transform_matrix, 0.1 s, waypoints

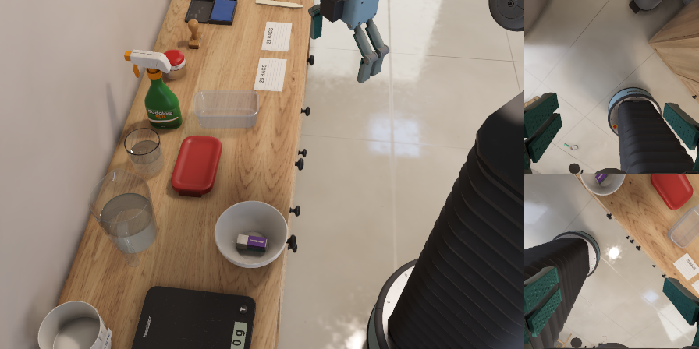R 265 -380 381, 0 0 -100, 0 -100 0, 120. L 552 212 201, 0 0 -100, 0 -100 0, 120. Camera 795 98 991, -35 -48 -80, -79 61 -2
right matrix: 1.000 0.003 0.000 0.265 0.003 -1.000 -0.001 -0.380 0.000 0.001 -1.000 0.381; gripper: 0.120
left matrix: 1.000 0.000 0.000 0.552 0.000 -1.000 0.000 0.212 0.000 0.000 -1.000 0.201; gripper: 0.120

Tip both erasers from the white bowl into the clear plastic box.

stay
